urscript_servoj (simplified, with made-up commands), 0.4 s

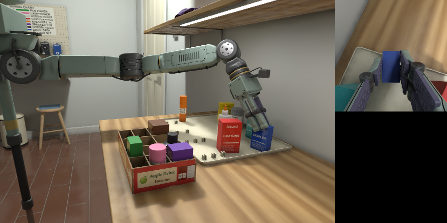R joints -7 88 75 50 86 69 28, 932 -328 889, 22 -53 -82, -92 -38 0, 27. Torso joints 617. Base. Camera 495 -831 1082, 26 93 -26, 96 -27 2
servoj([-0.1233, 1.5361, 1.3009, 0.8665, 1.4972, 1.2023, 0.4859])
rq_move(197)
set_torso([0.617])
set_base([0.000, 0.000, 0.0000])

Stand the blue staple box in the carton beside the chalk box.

servoj([-0.1807, 1.5612, 1.2953, 1.0349, 1.5129, 1.1763, 0.3723])
rq_move(218)
